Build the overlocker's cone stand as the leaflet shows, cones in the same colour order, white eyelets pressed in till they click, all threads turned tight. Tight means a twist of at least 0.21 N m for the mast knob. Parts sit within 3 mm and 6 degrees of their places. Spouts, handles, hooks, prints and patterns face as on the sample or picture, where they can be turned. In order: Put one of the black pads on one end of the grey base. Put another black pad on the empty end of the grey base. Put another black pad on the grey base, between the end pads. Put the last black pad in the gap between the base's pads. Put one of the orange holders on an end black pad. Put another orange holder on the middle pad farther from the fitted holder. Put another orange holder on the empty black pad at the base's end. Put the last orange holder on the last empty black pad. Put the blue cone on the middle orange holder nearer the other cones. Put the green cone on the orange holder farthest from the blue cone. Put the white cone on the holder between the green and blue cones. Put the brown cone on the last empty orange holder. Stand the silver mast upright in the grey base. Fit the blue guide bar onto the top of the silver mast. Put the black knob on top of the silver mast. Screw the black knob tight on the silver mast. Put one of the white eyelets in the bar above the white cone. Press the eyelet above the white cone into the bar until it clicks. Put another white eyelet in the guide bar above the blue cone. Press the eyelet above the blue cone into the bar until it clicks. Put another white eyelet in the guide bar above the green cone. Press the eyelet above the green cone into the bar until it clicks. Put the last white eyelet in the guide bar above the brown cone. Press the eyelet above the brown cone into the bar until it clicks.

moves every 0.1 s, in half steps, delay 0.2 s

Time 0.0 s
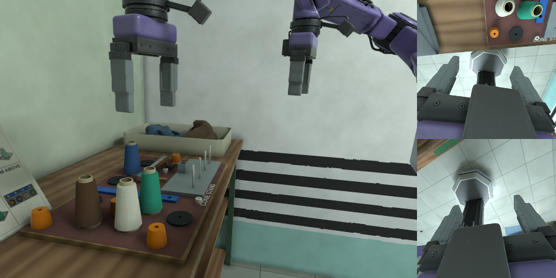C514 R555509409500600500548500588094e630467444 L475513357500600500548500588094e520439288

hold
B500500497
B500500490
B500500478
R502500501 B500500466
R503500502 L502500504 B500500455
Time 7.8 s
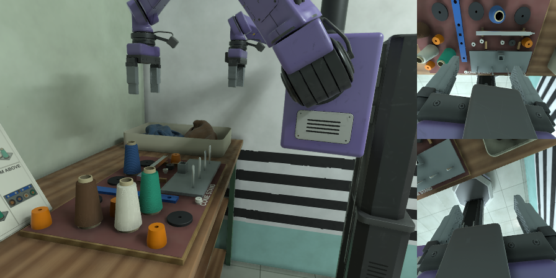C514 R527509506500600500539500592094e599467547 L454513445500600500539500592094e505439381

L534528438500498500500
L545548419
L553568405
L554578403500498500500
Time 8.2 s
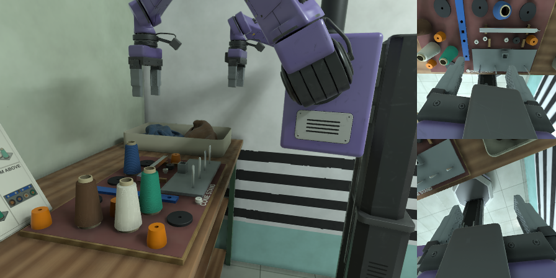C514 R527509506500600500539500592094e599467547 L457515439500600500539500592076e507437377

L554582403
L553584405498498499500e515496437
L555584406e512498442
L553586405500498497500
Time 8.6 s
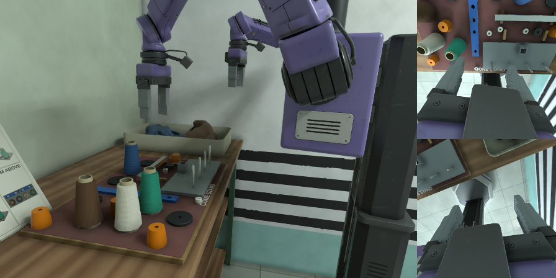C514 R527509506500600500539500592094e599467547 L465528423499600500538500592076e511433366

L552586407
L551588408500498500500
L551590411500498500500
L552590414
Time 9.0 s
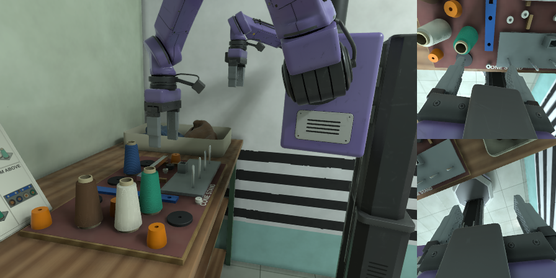C514 R527509506500600500539500592094e599467547 L473541409500600500537500593076e512433357

L549594417498498499500
L543594423e473512520
L533582440498498499500e465516532
L523566460500498500500e466516534
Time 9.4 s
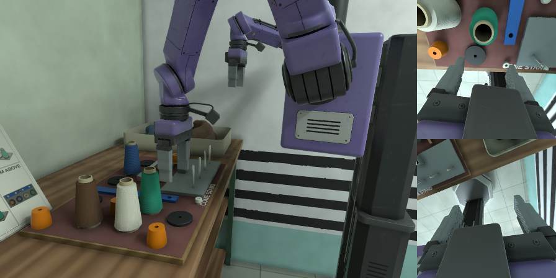C514 R528509506500600500539500592094e599467547 L482558393500600500536499593076e512434354

L511540481e476510530
L506520492e487506518
Le497500508
hold
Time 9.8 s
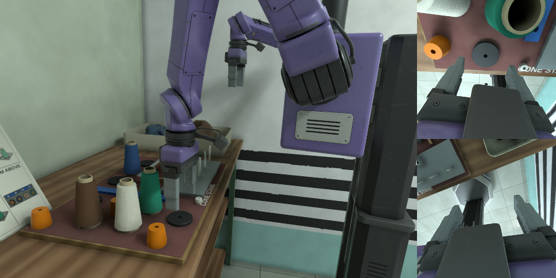C514 R527509506500600500539500592094e599467547 L486569386501600500535499594076e507437360

hold
L496512499
L493524500
L493542500
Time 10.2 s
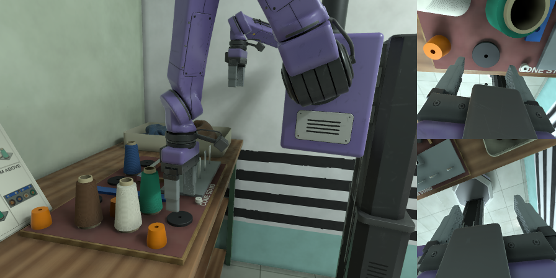C514 R527509506500600500539500592094e599467547 L486569386500600500535500594076e506437361

L497550500
L500548500
L500538500
L500524500
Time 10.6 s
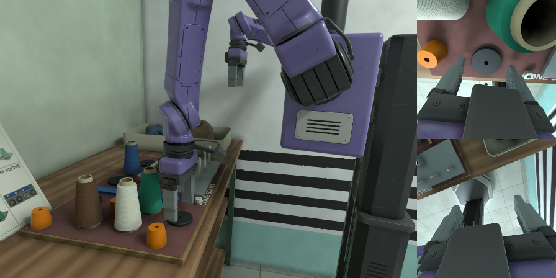C514 R527509506500600500539500592094e599467547 L485576386501600500535500594076e501440366

hold
L498504499
L500502500
hold
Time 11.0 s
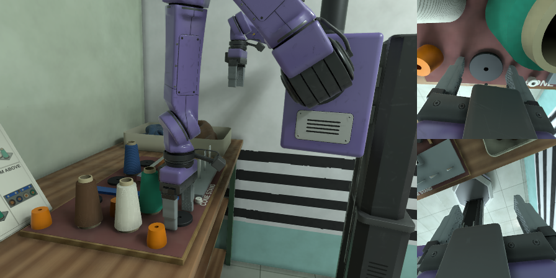C514 R527509506500600500539500592094e599467547 L485580386500600500535500594076e498443372

L500500500500500500475
hold
hold
hold
L500498500
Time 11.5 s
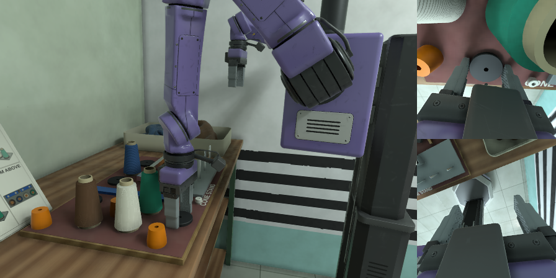C514 R527509506500600500539500592094e599467547 L485580386500600500535500594058e497443372

L500482503
L501462508
L507438532500502500500e544464455
L511424560500506500500e549462462
L515422586500508500500e546466476
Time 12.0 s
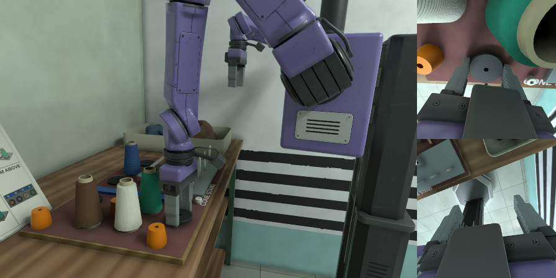C514 R527509506500600500539500592094e599467547 L485578386500600500535500594058e499442370

L516424602500510500500e536474494
L517432610500512500500e527482507
L518436613500512500500e520488517
L519444614500512500500
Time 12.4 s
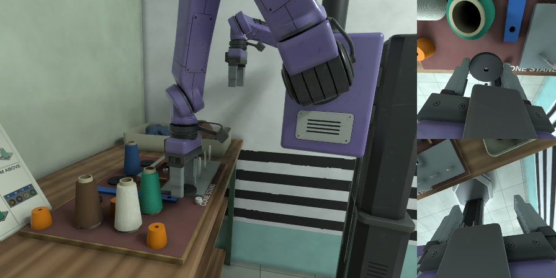C514 R528509505500600500539500592094e599466547 L487565398500600500539500592058e507436365

L517454610501510498500
L514478591501508498500
L509502563501506498500
L506514533
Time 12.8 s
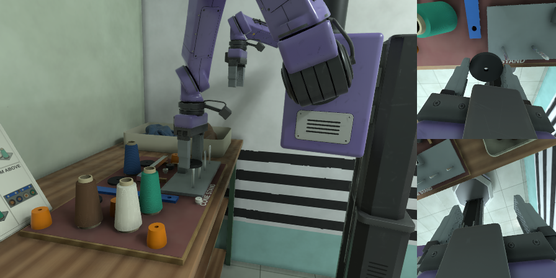C514 R527509505500600500539500592094e599467547 L490555417499600499545501589058e510434370

hold
hold
hold
L500500500
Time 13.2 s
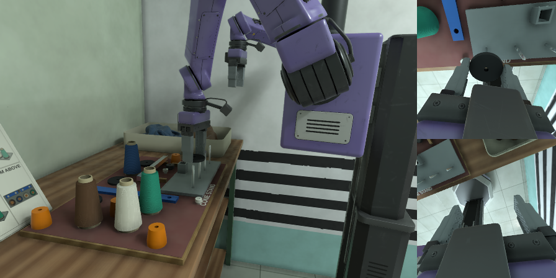C514 R527509506500600500539500592094e599467547 L491556425500600500547500588058e509435376

hold
L497506500
L498514499
L498522499
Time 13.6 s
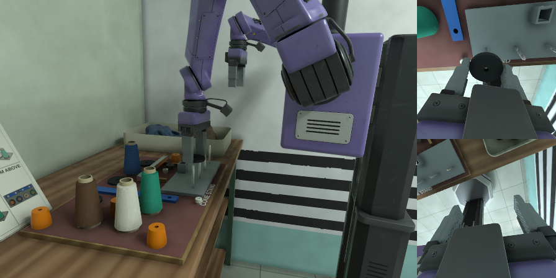C514 R527509506500600500539500592094e599467547 L491556425500600500547500588058e509435376

L498526499
L498536499
L500550500
L502564501
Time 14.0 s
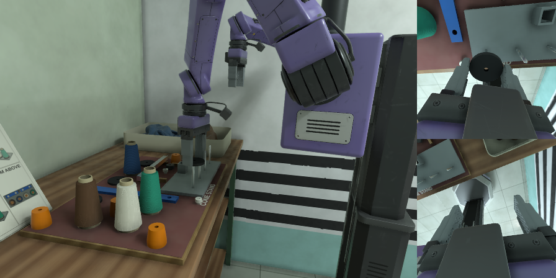C514 R527509506500600500539500592094e599467547 L491559425500600500547500588058e508436378

L502576501
L502574501
L502560501
L502540501
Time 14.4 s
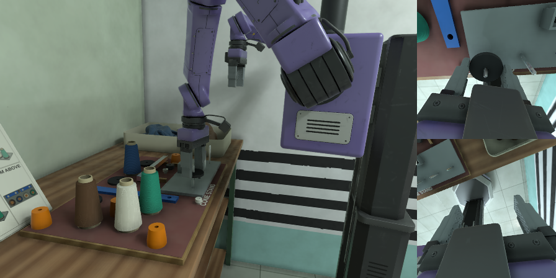C514 R527509505500600500539500592094e599467547 L491569425500600500547500588058e504440386

hold
hold
hold
hold
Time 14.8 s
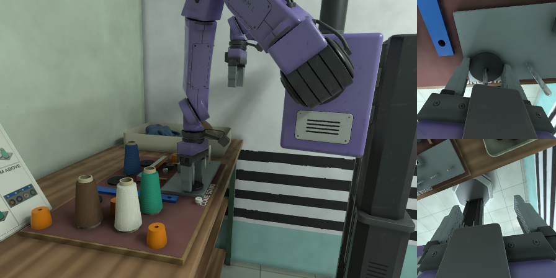C514 R527509506500600500539500592094e599467547 L491577425500600500547500588058e502445393

L503500500500500500511
hold
hold
hold
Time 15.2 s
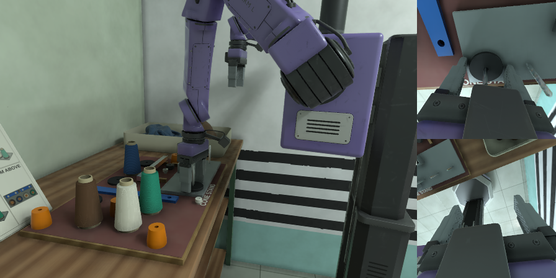C514 R527509506500600500539500592094e599467547 L491577425500600500547500588068e502445393

R491506496500500500482 L496490499e494496481
R474518491 L488472496e493488461
R450538484 L460460491500504500500e485488438
R423558477 L420462478500510500500
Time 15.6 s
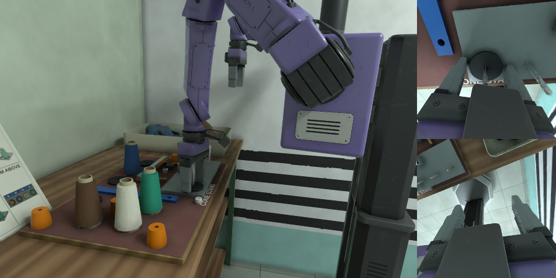C514 R527509506500600500539500592087e599467547 L491577425500600500547500588069e502445393

R403572470500498500500 L386472468501518498500
R393578468 L366484461501522498500
R388582467e385502475 L358490458500526500500
R388582467500498503500e385512472 L358494458499528502500
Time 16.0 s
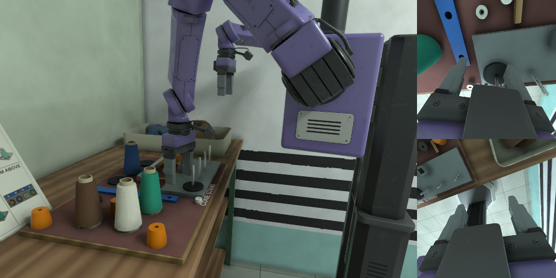C514 R515518502501600500539500592076e588464546 L478570422500600500552500585069e498445381

R390582468e386522468 L360496459499528502500
R391582467499498502500e387528462 L360498459500528500500
R390582465499498502500e392534455 L360500459500526500500
R387584466e394542449 L360500459500526500500
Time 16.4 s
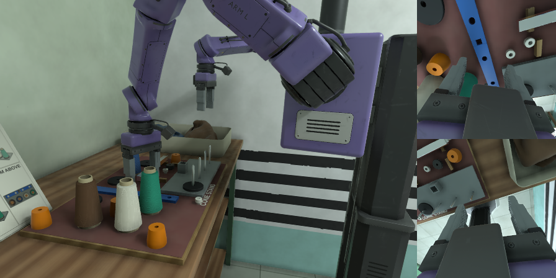C514 R496532497501600500538499593076e569464541 L454569415500600500565500576069e489453368

R387584466500498503500e400548444 L375500462499522502500
R388582467e404558439 L398500471500516503500
R390582468 L432500481500510503500
R390582468499498504500
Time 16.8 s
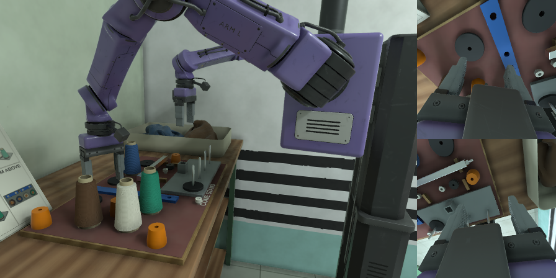C514 R478546492501600500537499593076e551471533 L432569408501600500575499566069e482464362

R391582467
R391580467
R403572470499498502500
R420558478 L500500500
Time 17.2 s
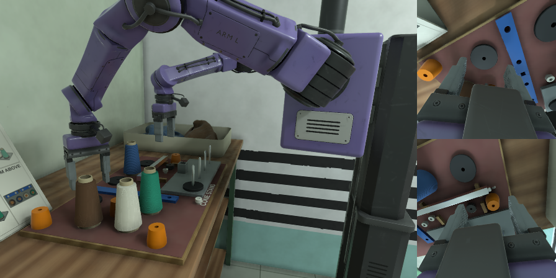C514 R462558487501600500536500593076e536482520 L425569407500600500577500563069e480469362

R446538483
R471520492
hold
hold
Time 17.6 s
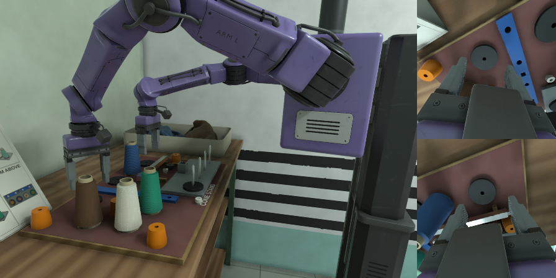C514 R447569483501600499535500594076e526494505 L425569407500600500577500563069e480469362

hold
hold
R495512497
R492524497
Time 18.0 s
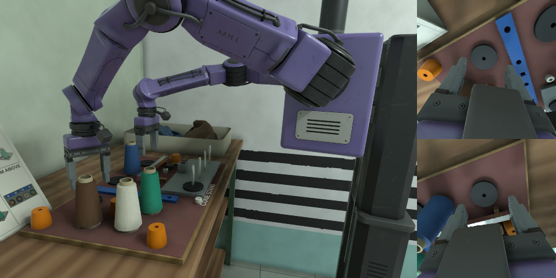C514 R446569483500600500535500594076e525495503 L425569407500600500577500563069e480469362

R492542494
R494550498
R497548498
R499540502
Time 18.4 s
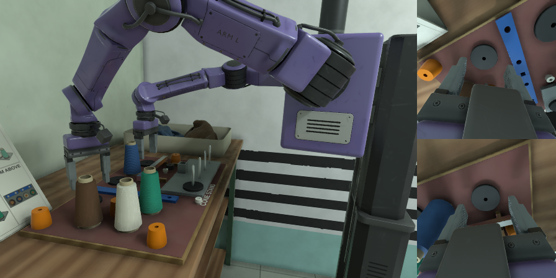C514 R446572482500600500535500594076e525497501 L425569407500600500577500563069e480469362

R500526500
hold
hold
hold
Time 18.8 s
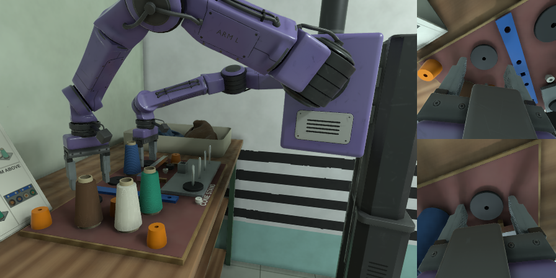C514 R445580482500600500535500594076e524502498 L425569407500600500577500563069e480469362

R500500500500500500475
hold
hold
hold
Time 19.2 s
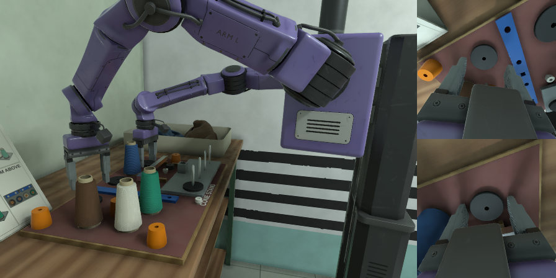C514 R445580482500600500535500594059e524502498 L425569407500600500577500563069e480469362

R500496500
R503478500e502490514
R507454500e503474527
R527426500500498500500e516440560 Le500500500
R556408498500496500500e530418585
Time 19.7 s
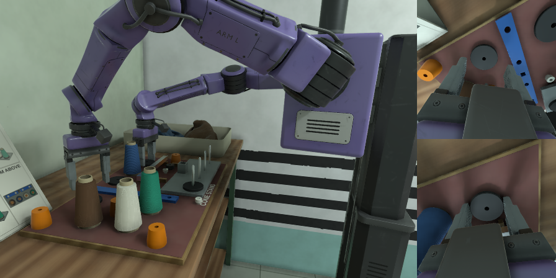C514 R445579482500600500535500594059e524502498 L425569407500600500577500563069e480469362

R592416499500494500500
R620434497500492500500
R636456496500490497500
R644470494500490497500e572438588
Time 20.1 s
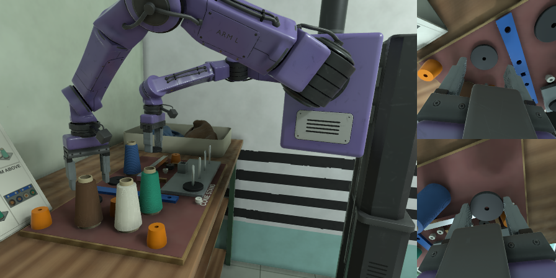C514 R454565482499600500533500594059e528490510 L425569407500600500577500563069e480469362

R646478496500490497500e574452579
R646480496500490497500e577458572
R646480496500490497500e576462562
R640482497500492497500e575468553
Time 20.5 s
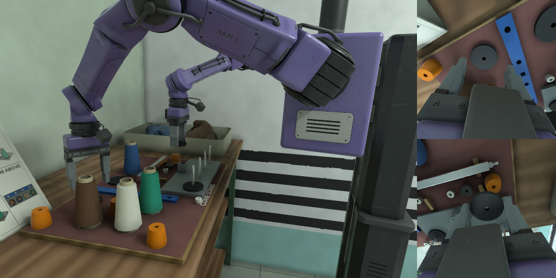C514 R474560481499600500528500596059e541478526 L425569407500600500577500563069e480469362

R618484496500494497500e563476542
R590488498e548484529
R554494497
R526498499
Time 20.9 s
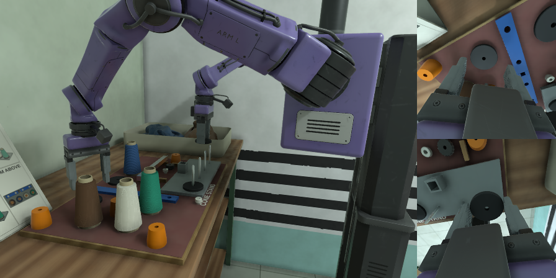C514 R499557480499600500523500597059e553473536 L426569407500600500577500563069e480469362

hold
hold
hold
R502508501
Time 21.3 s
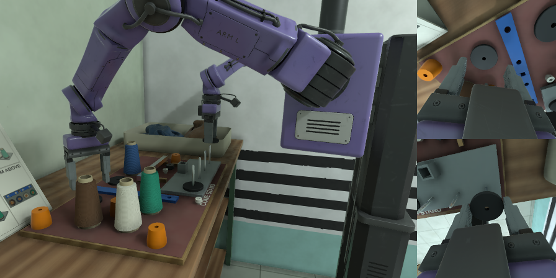C514 R504556480500600500523500597059e557471538 L425569407500600500577500563069e480469362

R502518501
R500526500
R500532500
R499544502
R499558502e483532500
